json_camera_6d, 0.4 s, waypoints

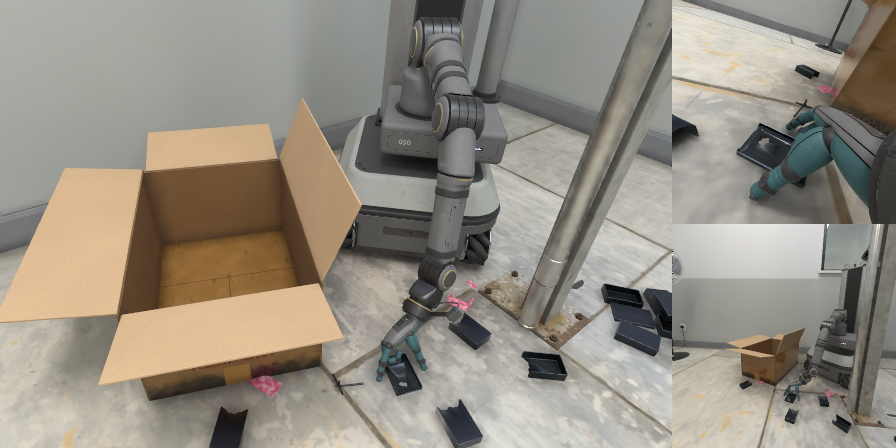R 134 304 905, 11 98 14, -96 15 -25, 61, tips 14 -11 103, 13 88 104, 5 37 63. Camera 784, 3 -81 -59
{"arm": {"position": [0.134, 0.304, 0.905], "rotation": [0.268, 0.108, -0.958, -0.957, 0.145, -0.251], "gripper": 0.061, "thumb": [0.014, -0.011, 0.103], "index": [0.013, 0.088, 0.104], "middle": [0.005, 0.037, 0.063]}}

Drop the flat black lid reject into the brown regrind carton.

{"arm": {"position": [0.136, 0.306, 0.908], "rotation": [0.271, 0.110, -0.956, -0.957, 0.134, -0.256], "gripper": 0.035, "thumb": [0.013, 0.006, 0.104], "index": [0.012, 0.069, 0.105], "middle": [0.005, 0.037, 0.062]}}
